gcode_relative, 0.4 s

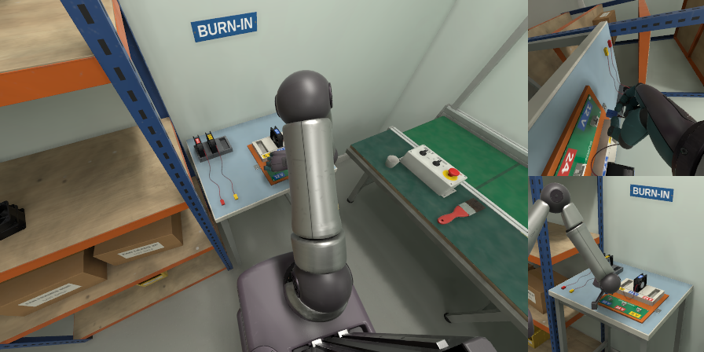R 525 -37 53, 68 17 -71, -11 99 13, 2, tips 18 34 106, 19 57 108, 7 44 67, -10 42 59, -22 41 54. Base. Camera 13 134 707, 57 -15 -80, -26 -97 0

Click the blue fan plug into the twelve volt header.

G91 G1 X5.3 Y-8.6 Z-11.3 A-2.8 B-6.9 C4.0 S0.5
